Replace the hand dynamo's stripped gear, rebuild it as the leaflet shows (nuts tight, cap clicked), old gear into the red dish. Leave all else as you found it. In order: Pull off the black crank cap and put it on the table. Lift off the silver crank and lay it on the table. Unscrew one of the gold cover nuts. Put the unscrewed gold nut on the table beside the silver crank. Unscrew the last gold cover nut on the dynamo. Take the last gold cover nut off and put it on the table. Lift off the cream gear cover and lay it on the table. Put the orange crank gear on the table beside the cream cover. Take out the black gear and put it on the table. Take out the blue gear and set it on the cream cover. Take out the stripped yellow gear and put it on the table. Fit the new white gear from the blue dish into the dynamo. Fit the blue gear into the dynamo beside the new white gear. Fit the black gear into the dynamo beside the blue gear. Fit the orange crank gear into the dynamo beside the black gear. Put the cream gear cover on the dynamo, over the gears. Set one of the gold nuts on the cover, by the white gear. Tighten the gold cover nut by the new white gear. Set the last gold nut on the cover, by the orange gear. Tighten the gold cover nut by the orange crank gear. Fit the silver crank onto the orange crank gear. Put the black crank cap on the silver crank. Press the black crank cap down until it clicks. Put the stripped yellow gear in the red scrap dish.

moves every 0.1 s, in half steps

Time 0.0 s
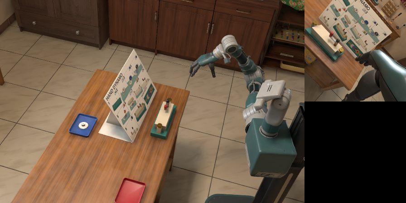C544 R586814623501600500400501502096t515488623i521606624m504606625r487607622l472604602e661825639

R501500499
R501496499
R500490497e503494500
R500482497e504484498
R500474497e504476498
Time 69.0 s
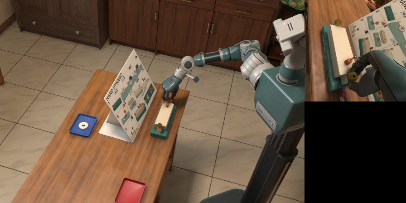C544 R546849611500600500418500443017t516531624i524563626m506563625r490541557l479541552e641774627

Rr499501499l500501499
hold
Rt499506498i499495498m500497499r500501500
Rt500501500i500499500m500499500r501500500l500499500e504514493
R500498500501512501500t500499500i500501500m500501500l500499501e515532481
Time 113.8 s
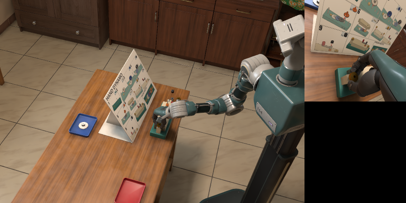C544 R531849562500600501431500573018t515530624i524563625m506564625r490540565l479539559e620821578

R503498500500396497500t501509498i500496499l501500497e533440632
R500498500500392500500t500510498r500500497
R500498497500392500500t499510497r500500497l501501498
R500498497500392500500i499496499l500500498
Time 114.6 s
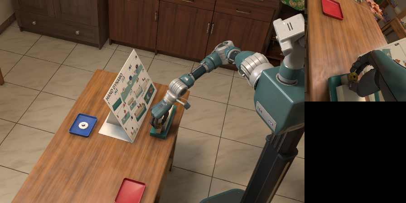C544 R531849563501600501421501439018t515530624i524562625m506563625r490541558l479540553e611778626

R498496496499434501500
R496496499500438500500r499501498l500501498e427420506
R496496502501440499500
R497496500500440500500
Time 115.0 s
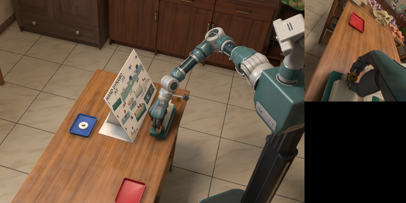C544 R531849563501600502456502410018t516530624i524563625m506562625r490541556l478542551e597761628

R499498499500432500500r500502499
R500498497500414500500
R500498497501400499500
R500498497500392497500
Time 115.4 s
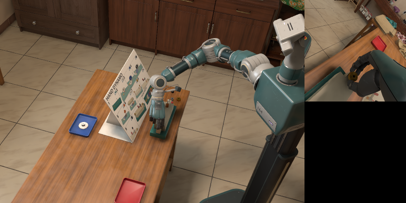C544 R531849562499600501507501400018t517531624i524563625m506563625r490543556l478542551e593773623

R501496496500406497500
R501496496501446499500
hold
hold
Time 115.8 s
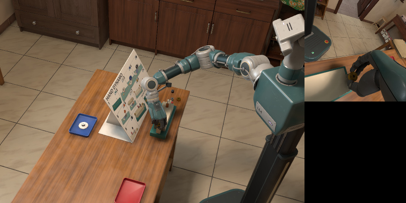C544 R531849562499600500549501413018t517531624i524564625m506563625r490543556l478542551e586779616

Rt497509498
Rt498506498i500497499m500498499
Rt500501500i500499500m500499500
R500498497500518500500t501499500i500501500m500501500
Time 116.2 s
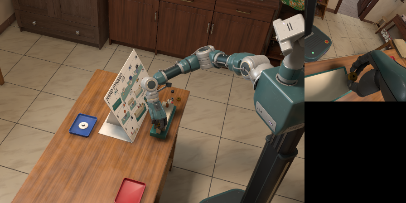C544 R531849562499600500548501412019t517529624i524564626m507563625r490543556l478542551e585779616

R500498497500556500500t500499500i500502500m500502500
R503498500499590501500t500499500i500502500m500503500
R504498501500604503500
R504498498500600503500t500499500e537428545
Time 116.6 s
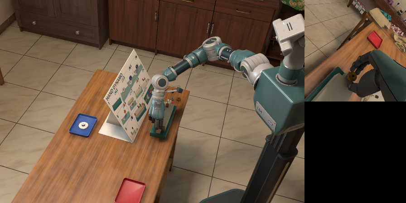C544 R530849563500600502486502401023t517528624i524566626m507566625r490543556l478542551e594771624

R503498497499584501500i500501500r500499501l500500501
R501500496497568503500t499499500r500498504l500498504
R503500494497560503500e513474512
R505500494497560500500r500500502l501499502e548534507
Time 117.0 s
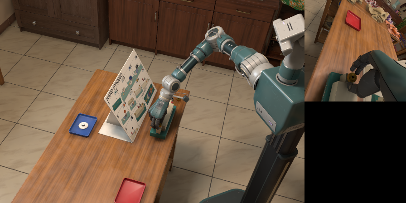C544 R530849562500600501445501416026t516526625i524567626m507566625r490541559l478540554e596760629

R507500495497564500500r500500501e580588495
R504500498499566501500t501502499e590610480
R503498500501552501500
R500498500501528501500
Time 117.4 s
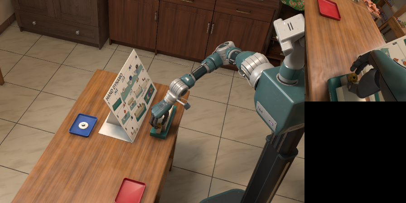C544 R531848562500600500414500449025t516527624i524567626m507566625r490541560l479540554e612778626

hold
hold
hold
Rt499501501
Rt498498501i499496500m500498501r500499506l500499505
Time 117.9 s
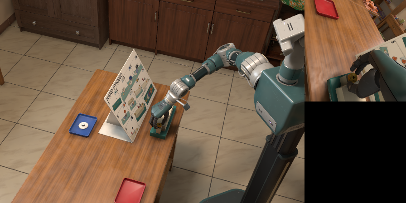C544 R531849563500600501413500450025t516526624i524567626m507566625r490541560l479540555e613780625

R503500500i499494500m500496501
R504500501500498500500t499498500m500495500
R503500500500496500500t500506499i500499499m500499499
R503500500500492500500t501511498i500497499m500498498r500500499l501500499
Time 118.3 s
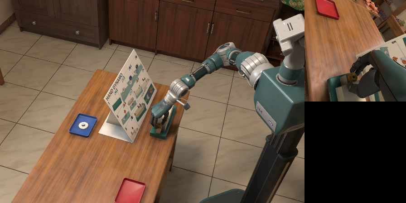C544 R531849563500600500414500448021t515527624i524563625m507563625r490540566l478539559e613779625

R503500497501472499500t501514497i499495498m499496498r500500497l501500497
R503498497501448499500m499495498
R500498497501438499500i499494498r500500497l501500497e412390519
R499498501501438499500m500495498r500500497e434428504
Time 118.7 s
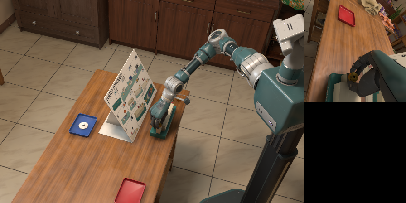C544 R531849563500600501434501425018t515530624i524562625m506563625r490540563l479539556e601764629

R499498501500440500500l500500498
R500498500500438500500r500500497l500500498
R501498499500426500500
R501498499501412499500i499493498m500496499r500501497l500501498
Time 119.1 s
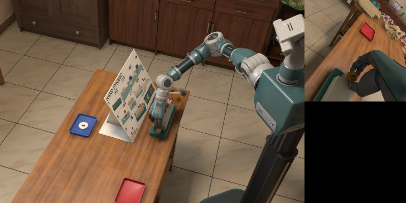C544 R531849563499600501483501401018t516530624i524563625m506562624r490540559l479539554e596766627

R501498499500406497500
R504498498500404497500
R504498498501404499500t499508498i498492498r499501499l500501499
R504496498503410497500
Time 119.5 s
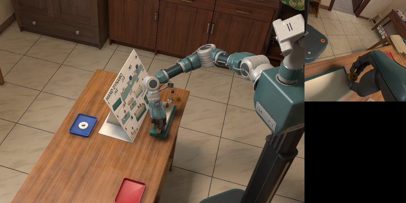C544 R531849562499600500549500413017t514531624i524563625m506563625r490541557l479541552e587778618

R504494498503442497500
R503490500t501509498r500501499l500501499
hold
R503496500501500501500
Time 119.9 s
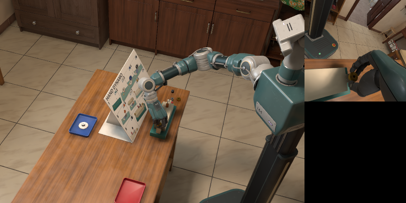C544 R531847562500600500563500423017t514530624i524563625m506563625r490542556l478542551e583780614

hold
hold
R503486497
R504474493500506500500
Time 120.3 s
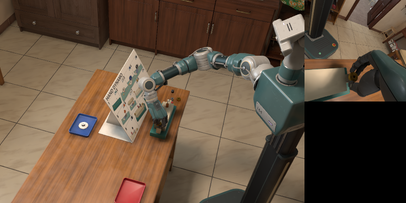C544 R531846562499600501563501422017t514530624i524562625m506563625r490542556l478542551e583780614

R502480469500534500500t503510497r500501499
R502500439500566500500
R504524416499588501500
R503542408497598503500
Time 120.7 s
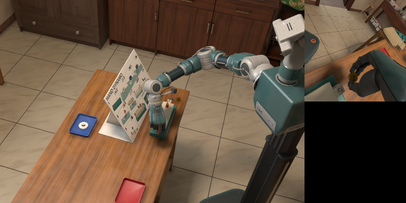C544 R531846552500600502528502404017t515530624i524562625m506562625r490543556l478542551e587780616

R503550408497598503500
R504548414497592503500e540558480
R504544416497588503500e549580461
R505544418497586503500e559600440
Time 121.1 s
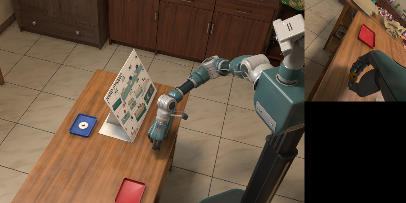C544 R531858533501600501455501411017t515530624i524562625m506562625r490543555l478542551e595791612

R503542421497584503500e566610414
R503540429499576501500
R502534445500560503500
R503530470500534503500
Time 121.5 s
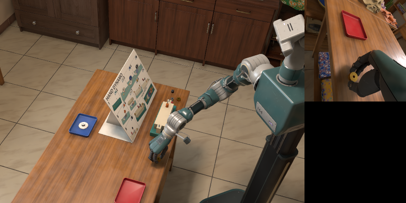C544 R531865520501600500419501442017t515530624i524562625m506562625r490543555l478542551e608812593

R502526491
hold
hold
R503504497
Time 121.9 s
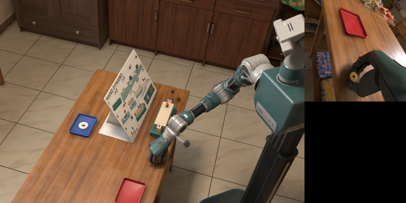C544 R531867520500600500417500444017t515530624i524562625m506562625r490543555l478542551e610814591

hold
R501500499500500500500
hold
hold
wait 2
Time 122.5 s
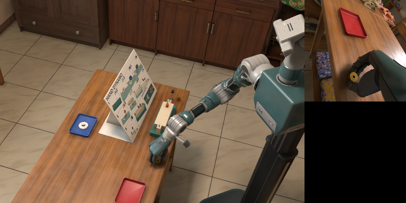C544 R530867520500600500417500444017t515530624i524562625m506562625r490543555l478542551e610814590

R501498499t500510497m501497499
hold
hold
hold
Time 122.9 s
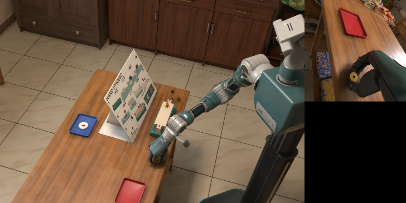C544 R530867519500600500417500444018t514530624i524562625m507562625r490543555l478542551e610814590

R504502498t501507499i499496499m500498499
R504502498500502500500t500502500i500499500m500499500
R504502498501500499500t500499500i500501500m500501500
R504502498t500499500i500502500m500501500
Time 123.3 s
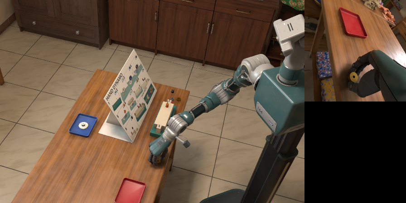C544 R531867519500600500417500444019t514529624i524563625m507563625r490543555l478542551e610814590

Rt500498500i500502500m500502500
R503496500t501497500i500503500m500503500
R503476500t501492500i500509500m500509500r500499502l500499501
R503454506501502501500t501487500i500514500m500513500r500498506l501497503
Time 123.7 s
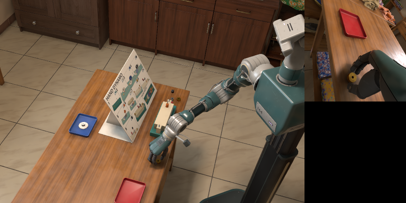C544 R531864520501600500417501444031t514523624i524569625m507570625r490542557l478541551e609814591

R507446537503514503500t501484500i500517500m500516500r500499504l501498505
R510452569504526501500t500483500i500517500m500517500r500497504
R512458590506534500500t500487500i500514500m500514500r500499505l500500502
R511462594506536500500l500500502
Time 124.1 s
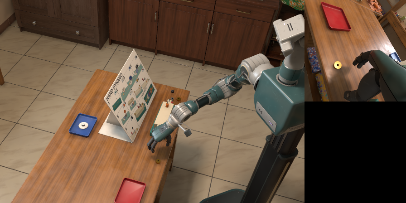C544 R532855535501600503408502461070t515504624i524589625m507589625r490540563l478539556e615811597

R511462597507536501500
R511462597508536500500r500500502l500500502
R512464596508536500500
R511468594507538501500r500500501l500500502
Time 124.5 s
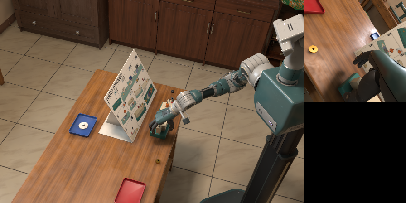C544 R535847556502600508401503486074t515502624i524591625m507591625r490540566l478539558e623807603

R509474596507538501500
R511480597507536501500l501500501
R511486594509536502500
R511490592509534502500
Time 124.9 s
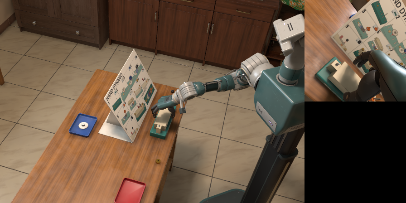C544 R537844576504599512401502513074t515502624i524591625m507591625r490540566l479539559e631805606

R509494576509528502500
R506496558507522501500
R504498531504514501500
R502498510
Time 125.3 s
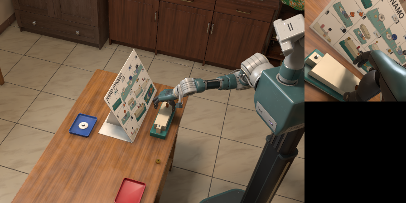C544 R538843587504599515404500527074t515502624i524591625m507591625r490540566l479539559e635804605

hold
hold
R501520496
R501542496
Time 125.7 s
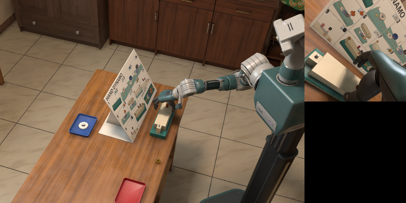C544 R538846587504599515404500527074t515502624i524591625m507591625r490540566l479539559e635805605

R503554497500502500500
R503552497
R503542497
R503530497e503502497
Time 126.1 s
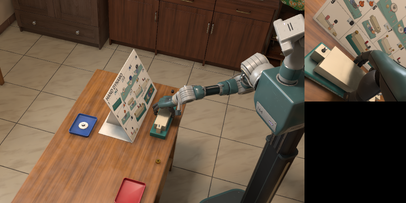C544 R538855586505599515404500527074t515502624i524591625m507591625r490540566l479539559e637807601

R501516499
hold
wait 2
Rt500506500i500494500m499494500
Rt500512500i500489500m499489500
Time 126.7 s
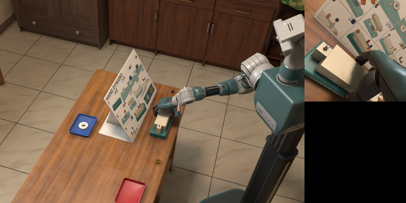C544 R538857586505599515404500527072t515503624i524590625m507590625r490540566l479539559e637807601

Rt500512500i500488500m500488500
Rt500504500i500499500m500499500
Rt501509500i499498500m500498500r500500498l500500499
Rt501517499i499494500m500494499r500500497l500500497
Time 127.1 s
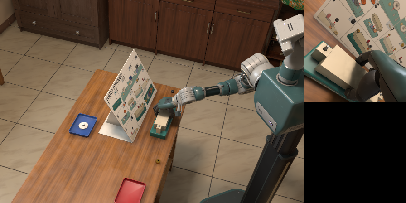C544 R538857586505599515404500528057t515512625i524583625m506583625r490540565l479539559e637807601

Rt501520497i499491499m500491498
Rt501520497i499488499m500489498r500500497l501500497
Rt501520497i499488499m500488498r500500497
R501498499l501501498
R501492499r500500497l500500498
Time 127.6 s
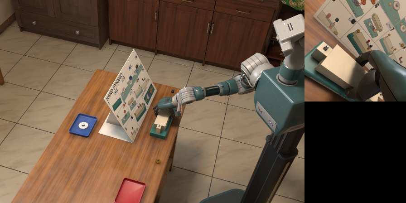C544 R538857586505599515404500528055t515513624i524582625m506582625r490540561l479540555e637807601

R501484499
R501478499r500501497l500500498
R501476499
R501480499
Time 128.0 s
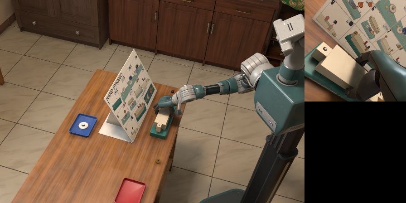C544 R538853587505599515404500527055t515513625i524582625m506582625r491541558l479540553e637806602

Rr499501498l500501499
hold
hold
R500480497r500502499l500501499
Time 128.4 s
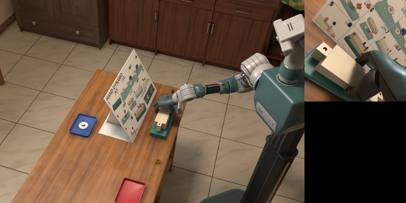C544 R538852586505599515404500527055t515513625i524582625m506582625r490541556l478541552e637806603

R500460497
R501434499
R501416499
R498402490e466484525
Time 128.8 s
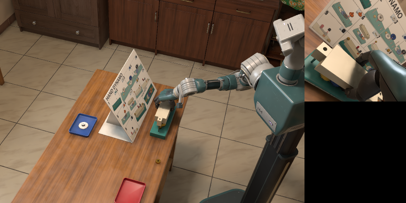C544 R538840586504599515404500527055t515513625i524582625m506582625r490543556l478542551e635804605

R491402478e447488522
R478430447e427502503
R466468416
R458500401
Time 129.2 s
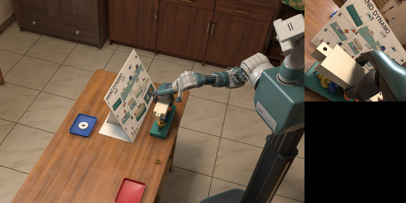C544 R534826577504599515404500527055t515513625i524582625m506582625r490543556l478542551e621805606

R455514398
R456522400
R459526400
R461530401
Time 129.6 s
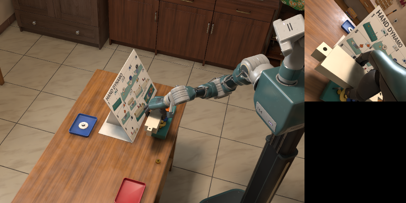C544 R524830556505599515404501527055t515513625i524582625m506582625r490543556l478542551e604811593

R462534405
R464548412
R469564422
R473580435
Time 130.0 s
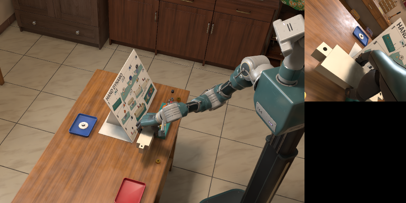C544 R517839539505599515404501527055t515513625i524582625m506582625r490543556l478542551e596816578

R480590448
R489594468e506508479
R498588487
R503568500
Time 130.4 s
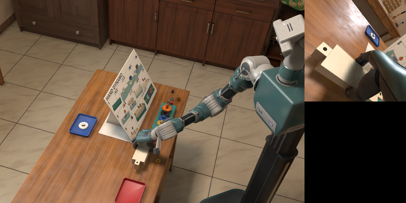C544 R512859529505599515404501527055t515513625i524582625m507582625r490543556l478542551e596818571

R504546501
R503522500
hold
hold
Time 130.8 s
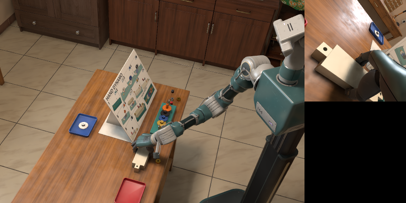C544 R512865529504599515404500527055t515512624i524582625m506582625r490543556l478542551e598818570

hold
Rt500510499i500495500m499495499
Rt501500500i500500501m500499500
Rt500499500i500501500m500501500
R504500501500498500500t500499500i500502500m500502500
Rt500499500i500502499m500502500
R501494501500502500500t500498500i500503500m500503500
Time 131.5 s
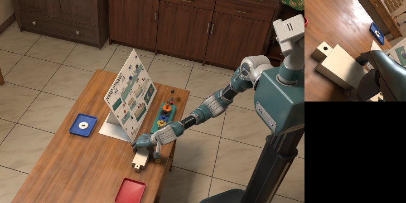C544 R513866529504599515403500526060t515510624i524585626m506584625r490543556l478542551e598818571

R501474501500502500500t500493500i500506500m500506500r500499504l500499503
R503450500t500494500i500504500m500504500
R509430514500494500500t500496500r500498507l501498506
R515424531499488501500l500499504
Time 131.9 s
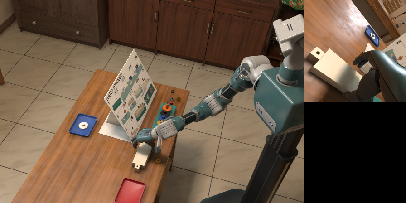C544 R513855531504599515403500524070t515504624i524589625m506589625r490541562l478540556e597818573

R528444561497482500500r500501503l500500503
R539470585494474497500r500500502l500500502
R543484597494470497500r500500502e554452627
R543486597493470499500e557438627
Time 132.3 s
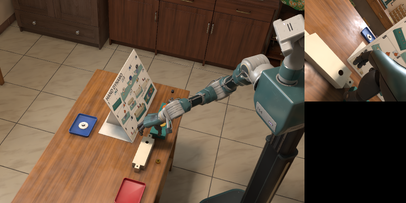C544 R521848549502599511400501506071t515504624i524589625m506589625r490541565l478540558e605811593

R543486595493470499500l501500501
R542484593493470499500r500499501
R542484593494470500500
R542484593494470500500
